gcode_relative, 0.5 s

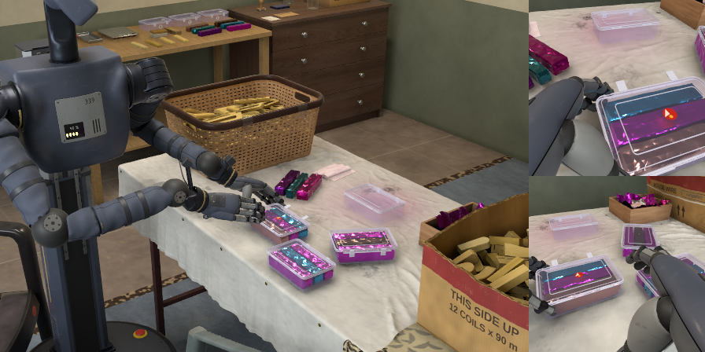R 333 323 114, -34 53 -78, 67 72 19, 96, tips 15 -32 111, 21 125 111, 4 126 112, -12 126 109, -30 122 87. L 253 481 37, 62 2 -79, -2 -100 -4, 96, tips 16 11 122, 21 -112 120, 4 -107 125, -13 -106 122, -28 -103 103. Camera 1790 -624 1035, -74 53 -42, 58 81 0

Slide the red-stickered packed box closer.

T2 G91 G1 X-8.2 Y-6.2 Z0.3 A0.3 B0.0 C-6.8 S90.9
T2 M100 (thumb) -0.9 -0.1 0.0
